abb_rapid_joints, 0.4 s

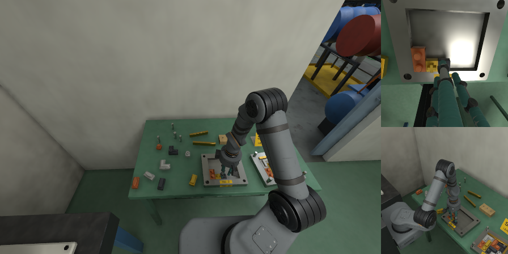R joints 55 -73 44 128 -2 10 -29, 427 -43 897, 0 0 -100, 69 -72 0, 33. Torso joints 858. Base. Camera 21 165 1694, 70 -3 -72, -4 -100 0
MoveAbsJ [55.4,-72.6,43.8,128.1,-2.2,9.6,-29.4], vmax, fine, tool0;
g_MoveTo 32.8;
Set_torso [858.4];
Set_base [0.0,0.0,0.0];

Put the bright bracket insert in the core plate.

MoveAbsJ [47.1,-72.9,41.2,124.8,-3.6,16.3,-20.1], vmax, fine, tool0;
g_MoveTo 37.3;
Set_base [-0.3,0.0,0.0];
